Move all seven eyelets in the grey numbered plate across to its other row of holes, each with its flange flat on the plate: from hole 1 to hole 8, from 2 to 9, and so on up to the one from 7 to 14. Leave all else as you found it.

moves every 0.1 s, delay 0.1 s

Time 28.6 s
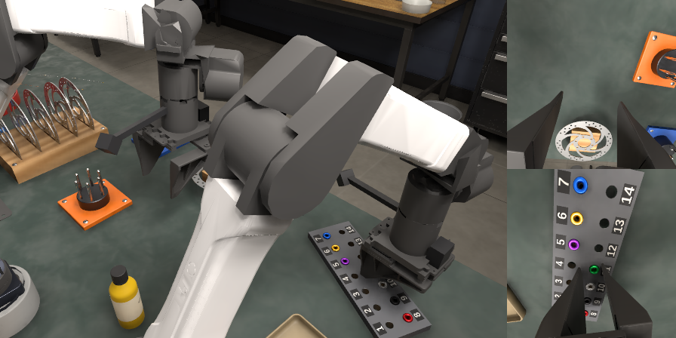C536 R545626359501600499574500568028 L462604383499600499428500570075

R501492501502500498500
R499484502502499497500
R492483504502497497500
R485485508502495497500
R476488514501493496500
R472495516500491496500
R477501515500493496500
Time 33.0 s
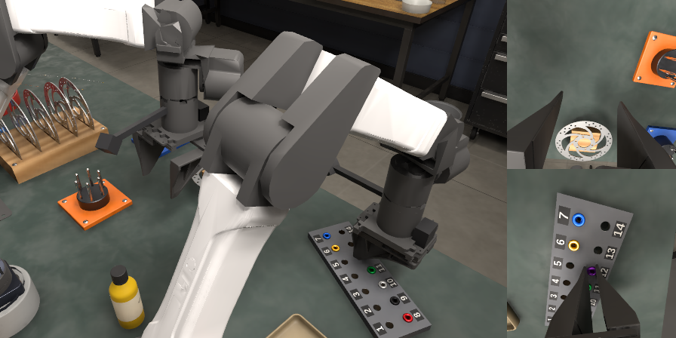C536 R543626366503600501569497572012 L462604383499600499428500570075

hold
R497511500499501503515
hold
hold
hold
R496508497
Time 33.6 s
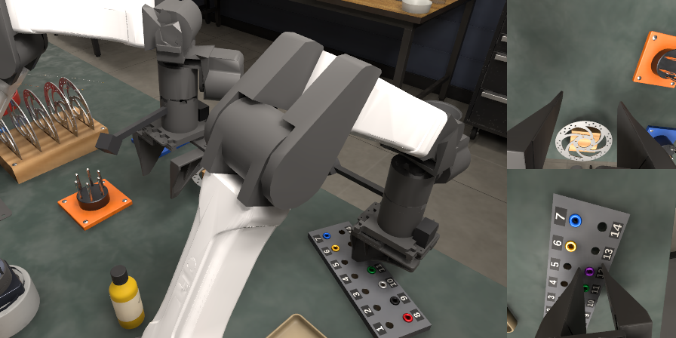C536 R543626367504600502569496572027 L462604383499600499428500570075

R496497497499501501500
R495485496500500499500
R489483498500497499500
R482484500500494500500
R474487505499491500500
R468494509497487500500
R472501511498488499500
R482505510500491497500
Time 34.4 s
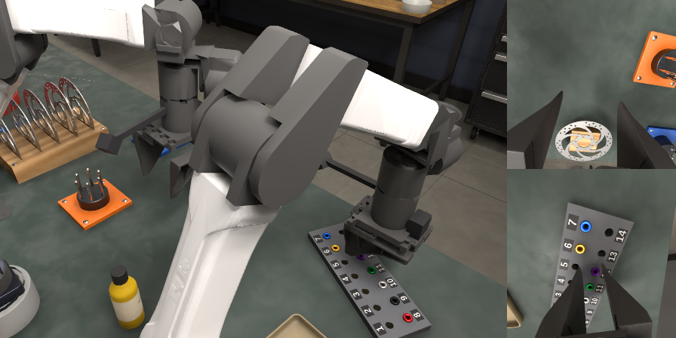C536 R537623369504600502564496577027 L462604383499600499428500570075

R493506505501495496500
R501504503
R504501502
R504499501
R503499500
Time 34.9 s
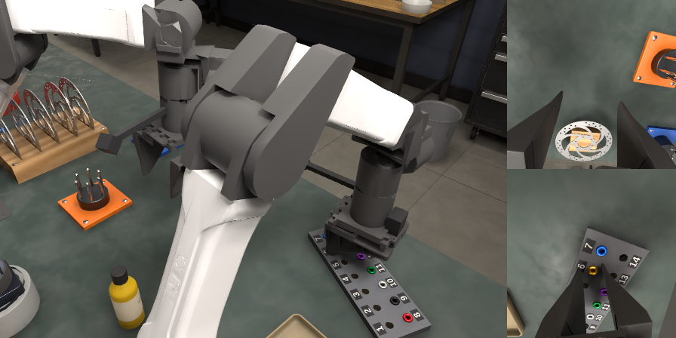C536 R533626371504600501560497580028 L462604383499600499428500570075

hold
hold
R503499500500499497472
hold
hold
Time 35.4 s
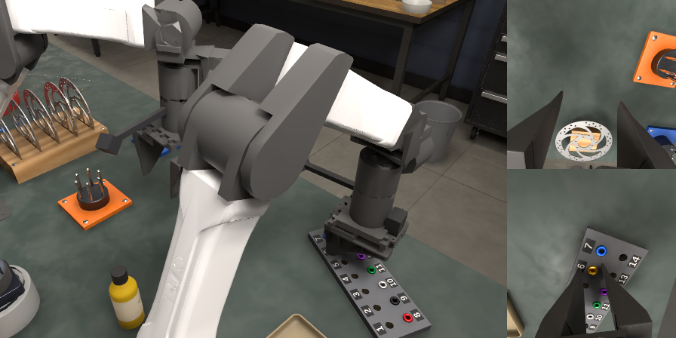C536 R533626371504600502560496580015 L462604383499600499428500570075

hold
R501495499500499499500
R499489499499500501500
R500486499497500502500
R502488499495499501500
R509492503496499499500
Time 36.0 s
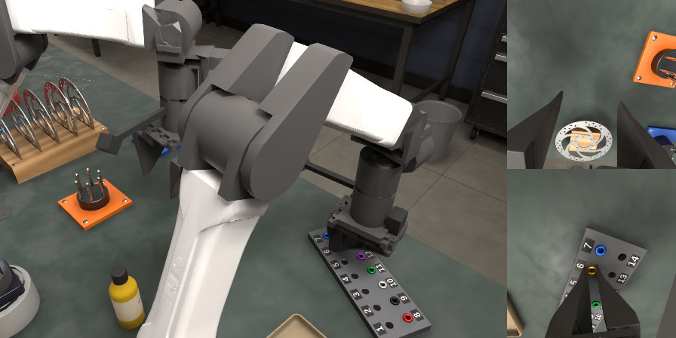C536 R533624371504600502560496580013 L462604383499600499428500570075

R519499508500501498500
R523505509502503499500
R524507508503504499500
R521505507
hold
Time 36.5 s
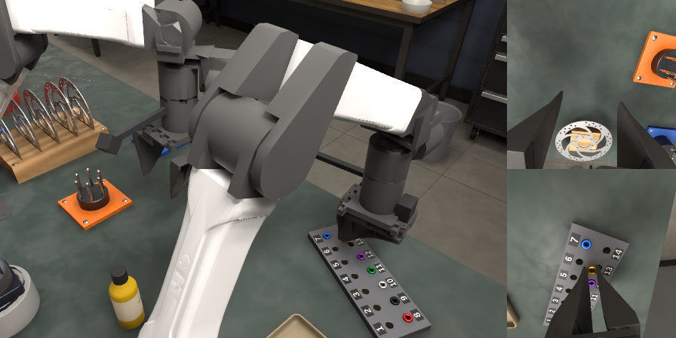C536 R539623373506600502561495579013 L462604383499600499428500570075

hold
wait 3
R501503502501498501500
R498503501501497501500
R497504501500497502500
R497506500
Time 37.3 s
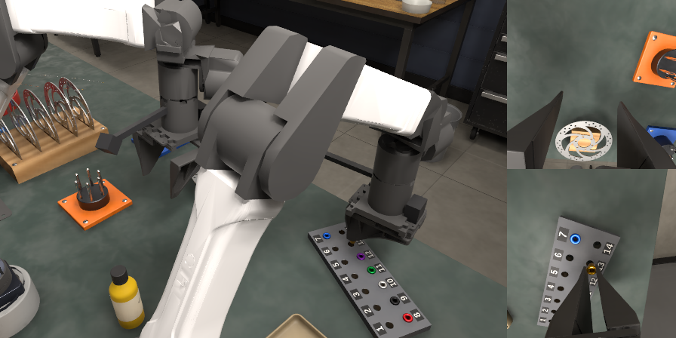C536 R541622374507600503562493579013 L462604383499600499428500570075

R497510500499498503500
R496515499498498505500
R496520498497499505500
R495523498497499506500
R497519499
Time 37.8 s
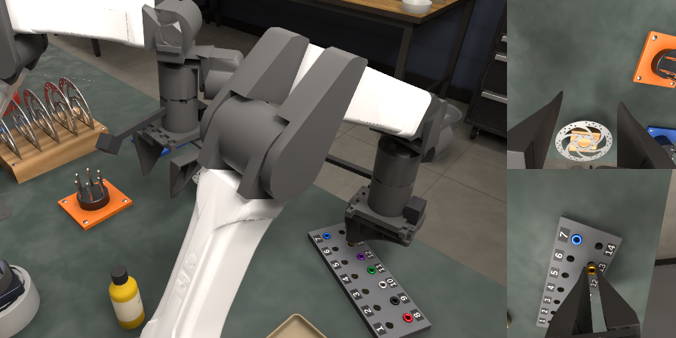C536 R540625373505600502561496579013 L462604383499600499428500570075

hold
hold
R497511500499499503515
hold
hold
